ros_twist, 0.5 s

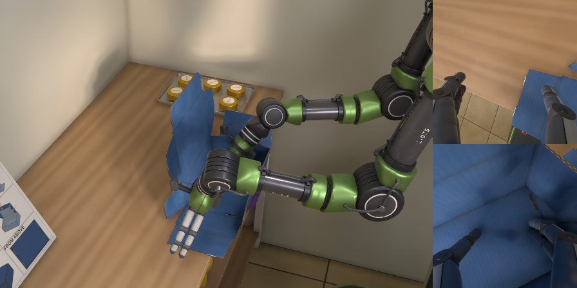R 580 -15 22, 37 -18 -91, -36 -93 4, 80, tips 0 -49 146, 12 48 147, -12 50 146. L 587 339 84, 32 31 -89, 23 -94 -24, 126, tips 0 73 147, 12 -73 146, -12 -74 147. Base. Camera 231 1301 1094, 23 -78 -59, -95 -31 4

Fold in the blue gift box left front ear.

right_twist: {linear: {x: -0.001, y: 0.000, z: -0.006}, angular: {x: -0.03, y: 0.01, z: 0.01}}
right_gripper: {position: 0.076}
right_thumb: {thumb_x: 0.000, thumb_y: -0.002, thumb_z: -0.001}
right_index: {index_x: 0.000, index_y: 0.000, index_z: 0.000}
right_middle: {middle_x: 0.000, middle_y: -0.004, middle_z: 0.000}
left_twist: {linear: {x: -0.179, y: -0.069, z: 0.027}, angular: {x: -0.07, y: 0.11, z: -0.29}}
left_gripper: {position: 0.126}
left_thumb: {thumb_x: 0.000, thumb_y: 0.000, thumb_z: 0.000}
left_index: {index_x: 0.000, index_y: 0.000, index_z: 0.000}
left_middle: {middle_x: 0.000, middle_y: 0.000, middle_z: 0.000}
cmd_vel: {linear: {x: 0.000, y: 0.000}, angular: {z: 0.000}}
